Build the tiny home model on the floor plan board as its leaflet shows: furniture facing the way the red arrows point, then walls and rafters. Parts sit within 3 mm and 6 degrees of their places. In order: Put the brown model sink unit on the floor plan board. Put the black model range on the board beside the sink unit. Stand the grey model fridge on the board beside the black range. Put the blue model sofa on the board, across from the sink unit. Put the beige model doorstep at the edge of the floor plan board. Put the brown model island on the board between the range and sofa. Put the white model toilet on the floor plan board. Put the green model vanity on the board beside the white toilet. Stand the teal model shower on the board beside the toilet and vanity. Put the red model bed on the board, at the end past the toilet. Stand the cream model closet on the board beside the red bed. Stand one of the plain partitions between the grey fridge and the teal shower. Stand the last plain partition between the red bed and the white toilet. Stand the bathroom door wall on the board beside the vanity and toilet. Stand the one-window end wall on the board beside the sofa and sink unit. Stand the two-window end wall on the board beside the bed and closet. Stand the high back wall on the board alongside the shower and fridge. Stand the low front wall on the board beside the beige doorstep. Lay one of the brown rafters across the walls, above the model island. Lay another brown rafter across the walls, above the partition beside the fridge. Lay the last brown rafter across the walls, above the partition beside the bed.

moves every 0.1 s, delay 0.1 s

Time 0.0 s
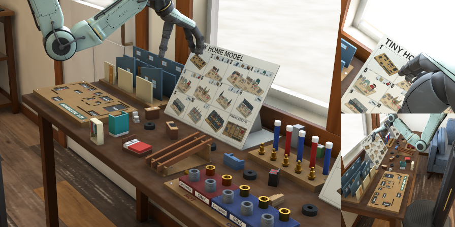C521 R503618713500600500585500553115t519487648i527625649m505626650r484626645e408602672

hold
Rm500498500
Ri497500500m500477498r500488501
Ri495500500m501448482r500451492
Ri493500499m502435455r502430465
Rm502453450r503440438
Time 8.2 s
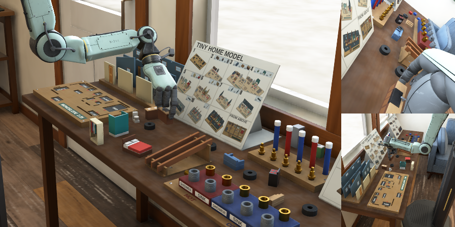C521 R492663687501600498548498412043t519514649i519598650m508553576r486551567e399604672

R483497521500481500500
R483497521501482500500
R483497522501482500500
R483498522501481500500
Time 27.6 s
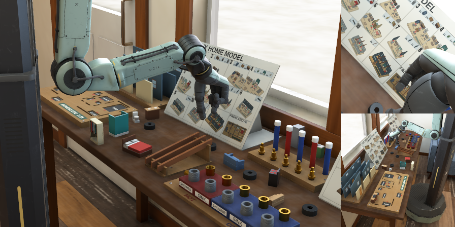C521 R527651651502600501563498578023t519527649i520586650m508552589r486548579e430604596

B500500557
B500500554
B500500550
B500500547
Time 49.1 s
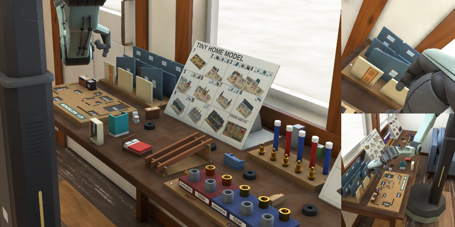C521 R426641785505600503584495554025t519525649i520587650m508552590r486548579e420611684

B500500445
B500500445
R500500499 B500500449
B500500458
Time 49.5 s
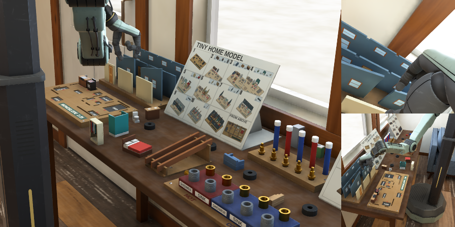C521 R458641782505600502592495539025t519525649i520587650m508552590r486548579e435611683

B500500468
B500500481
R498500501
hold
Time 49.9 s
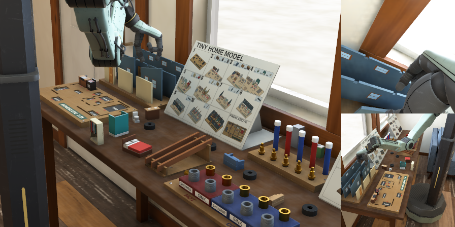C521 R477641777505600501595495529025t519525649i520587650m508552590r486548579e444611681

hold
hold
hold
hold
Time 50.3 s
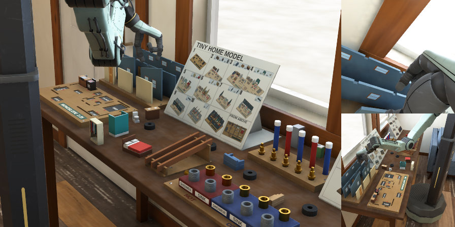C521 R476641777505600501595495529025t519525649i520587650m508552590r486548579e444611681

hold
R500501500e500496498
Re500492497
Re500490497
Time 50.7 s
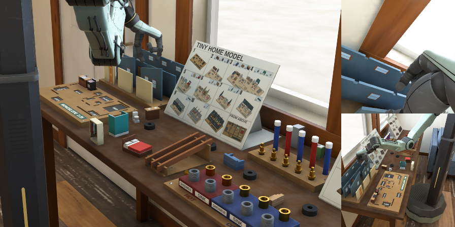C521 R476641777505600501595495529025t519525649i520587650m508552590r486548579e444610681

Re500489496
Re500487496
Re500486496
Re500485496
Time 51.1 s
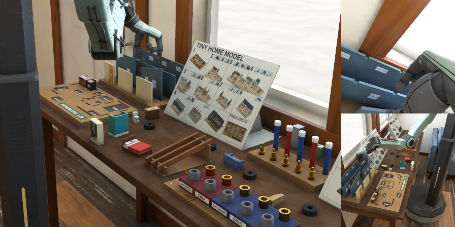C521 R476641777505600501595495529025t519525649i520587650m508552590r486548579e444605679

Re500484496
Re500484497
R501500499e500484497
Re500485497
